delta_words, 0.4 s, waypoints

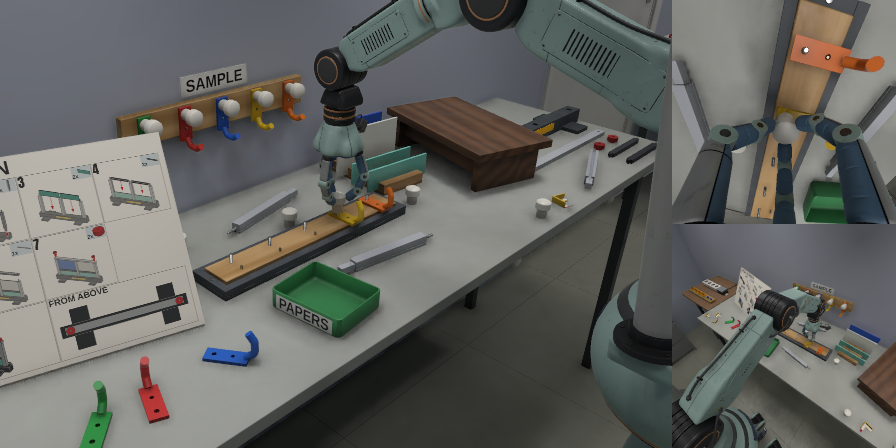R 23 589 1240, 1 100 0, 50 -1 -87, 27, tips 0 -19 147, 21 11 146, -18 12 147. Base. Camera 662, 2 47 88, 100 -4 0

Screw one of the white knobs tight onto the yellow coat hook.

R right 1 down 1 cw 47 close 17t500515492i478488489m520487488
